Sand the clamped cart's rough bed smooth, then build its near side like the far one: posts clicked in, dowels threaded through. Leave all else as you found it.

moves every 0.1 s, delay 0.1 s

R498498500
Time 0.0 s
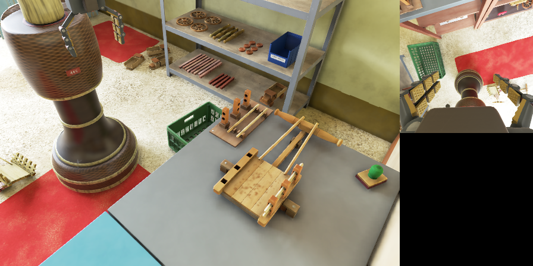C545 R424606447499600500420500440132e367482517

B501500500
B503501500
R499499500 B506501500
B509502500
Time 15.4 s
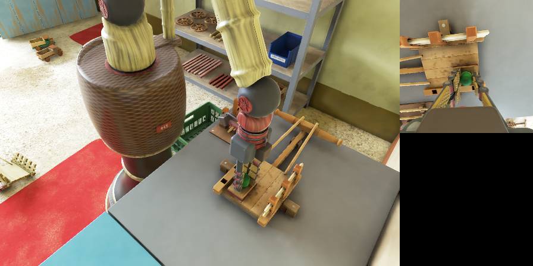C545 R529654361500600500429500430028e489501411

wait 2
R502500504
R509502511
R518503522
R526504532
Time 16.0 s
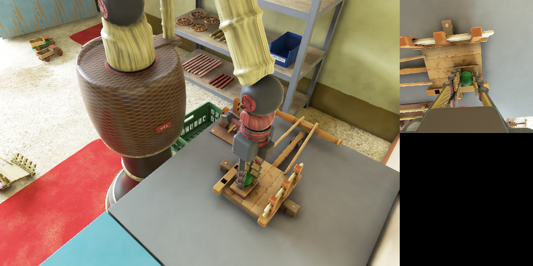C545 R532654363500600500429500430028e490501411

R527504535
R523504530
R510505516
R495505498
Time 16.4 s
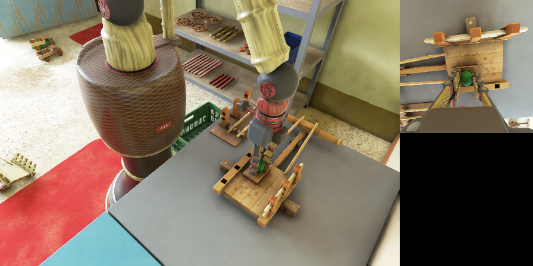C545 R542654374500600500429500429028e495501417

R478505480
R466505465
R463505462
R467505468
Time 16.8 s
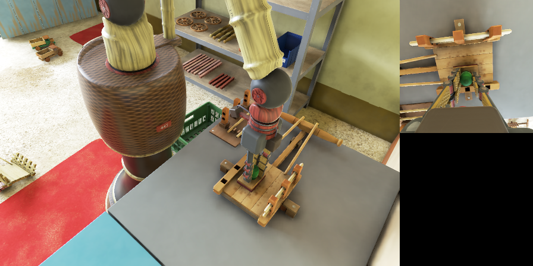C545 R535654365500600500429500430028e493501414

hold
R499505504
R516505523
R529505537
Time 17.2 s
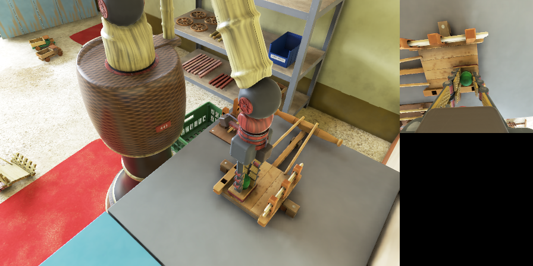C545 R530654361500600500429500430028e489502410

R531505541
R526504535
R512505520
R495505500
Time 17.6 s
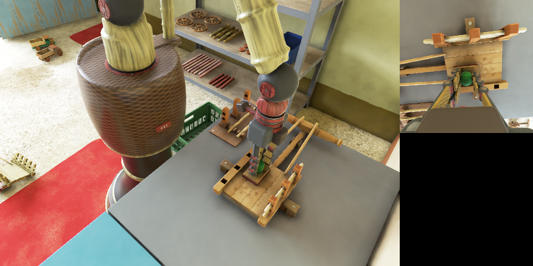C545 R542654374500600500429500429028e495501417

R478505481
R466505466
R464505463
R468505468
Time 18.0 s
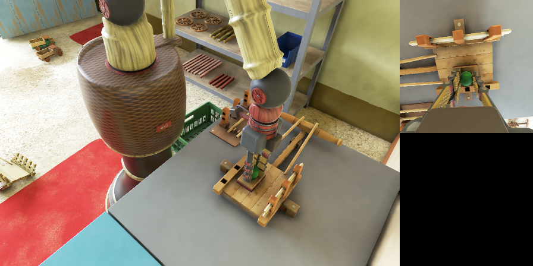C545 R534654365500600500429500430028e493501414

hold
R499505504
R515505523
R528505537
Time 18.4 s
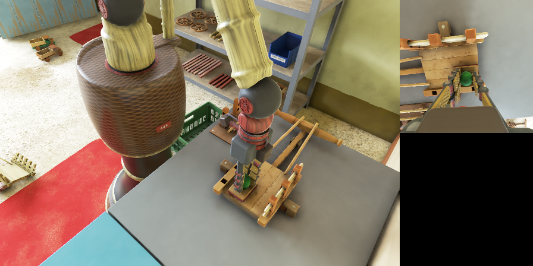C545 R530654361500600500429500430028e489502410

R531505541
R527505536
hold
R495505500
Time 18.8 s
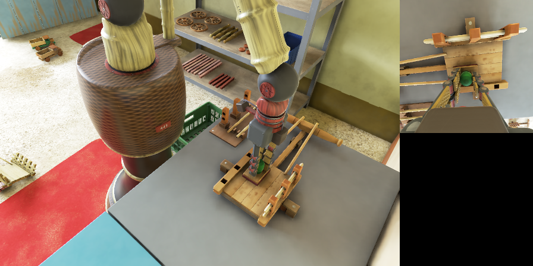C545 R542654374500600500429500429028e495501417

R479505481
R466505466
R463505462
R467505468
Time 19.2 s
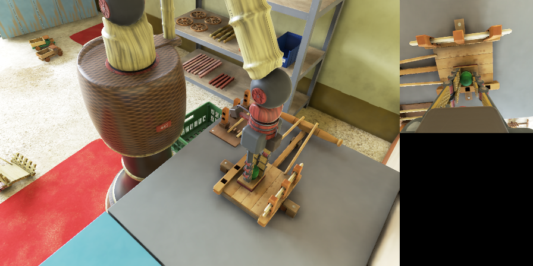C545 R534654366500600500429500430028e492501414

R482505484
R499505504
R516505522
R528505537
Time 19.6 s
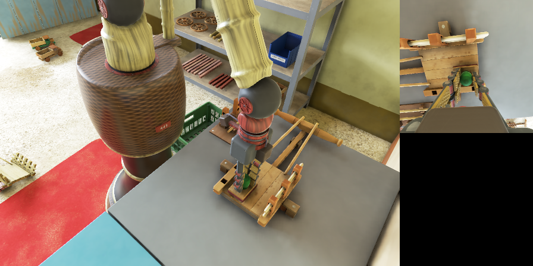C545 R530654361500600500429500430028e489502410

R531505541
R526505535
hold
R496505500
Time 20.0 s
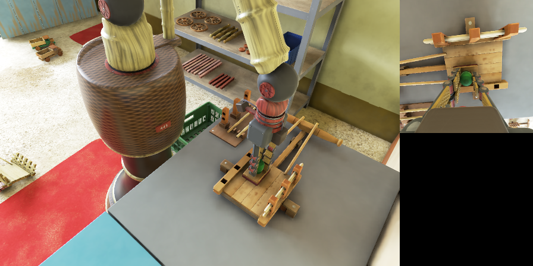C545 R542654374500600500429500429028e495501417

R479505481
R466505466
R463505463
R468505468
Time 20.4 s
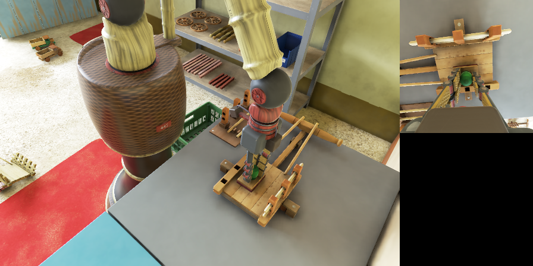C545 R534654366500600500429500430028e492501414

hold
R499505504
R516505523
R528504537
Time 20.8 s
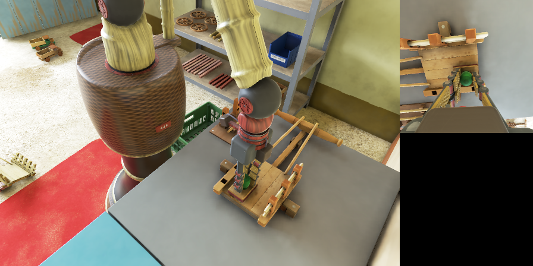C545 R530654361500600500429500430028e489502410

R531504540
R526504535
hold
R495505500
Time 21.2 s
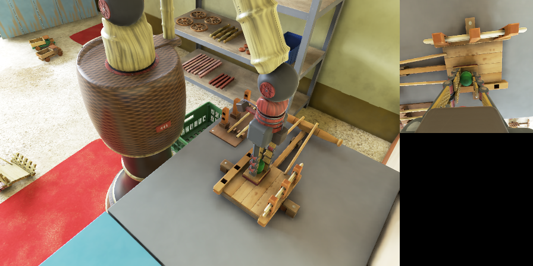C545 R542654374500600500429500429028e495501417

R479505480
R466505466
R464505463
R468505468
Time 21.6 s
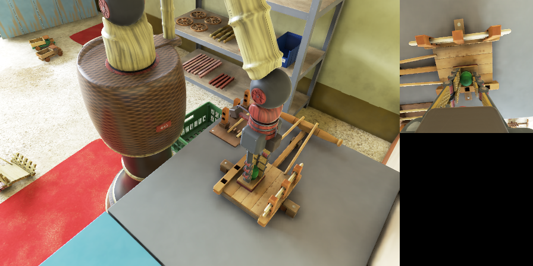C545 R534654365500600500429500430028e492501414

R478505479
hold
R494505499
hold
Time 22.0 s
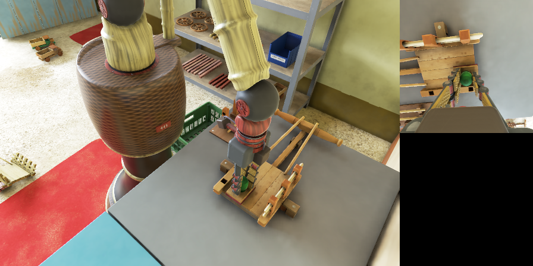C545 R528654358500600500429500430028e488502409

hold
R507505500
R527505497
R546505503
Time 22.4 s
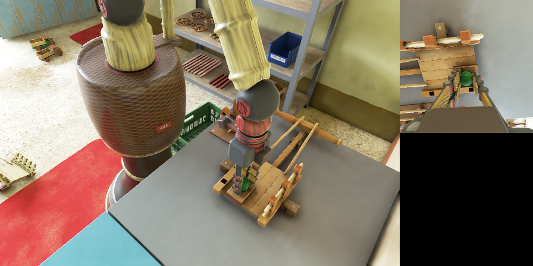C545 R530654358500600500429500430028e488502409

R551505519
R542505532
R530505533
R513504519
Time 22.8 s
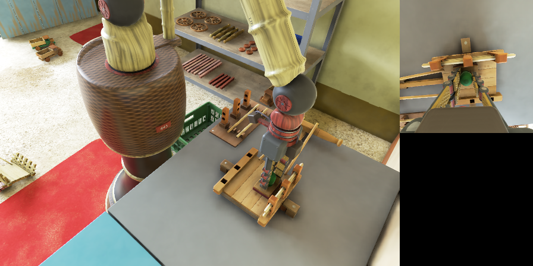C545 R548654364500600500429500429028e498506412

R496504500
R479505481
R466505466
R463505462
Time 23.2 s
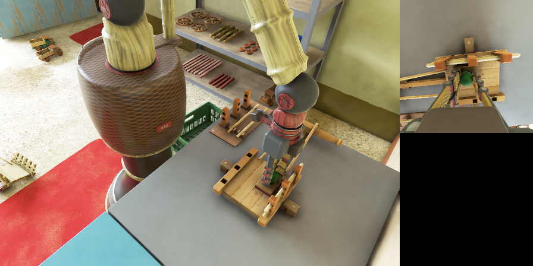C545 R547654362500600500429500430028e498506413

R468505468
hold
R499505504
R515505522
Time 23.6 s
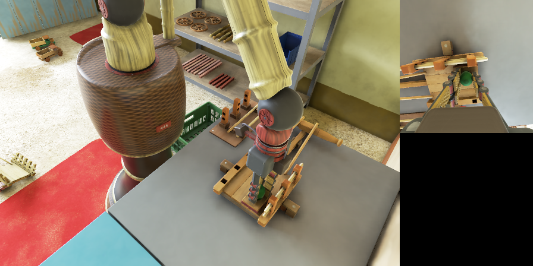C545 R538654352500600500429500430028e493507406

R528505537
R531505541
R526505536
hold
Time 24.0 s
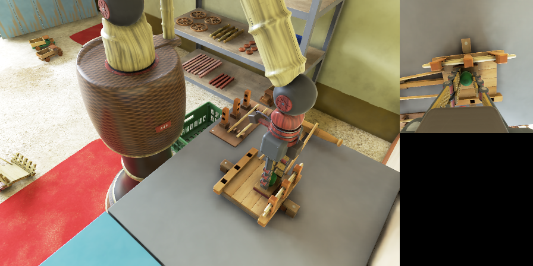C545 R548654364500600500429500429028e498506412

R495505500
R479505481
R466505466
R463505463
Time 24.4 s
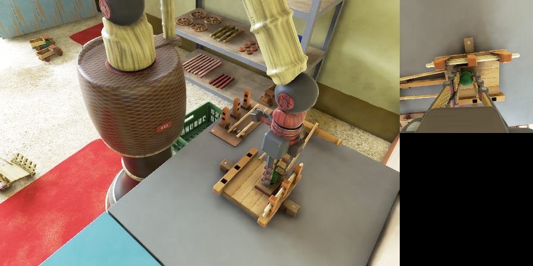C545 R547654362500600500429500430028e498506413

R468505468
hold
R499505504
R515505523
